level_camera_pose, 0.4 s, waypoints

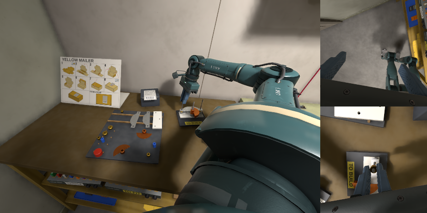R 127 390 573, -20 98 -7, -32 0 95, 14. L -559 140 -150, 0 100 0, 67 0 74, 110. Base. Head -48 37. Camera 499, 0 60 80, 100 0 0
R532597393480598493468500595014 L360535212500600500567500574110 B500500500 E500500

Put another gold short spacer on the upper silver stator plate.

R532599393480598493468500595007
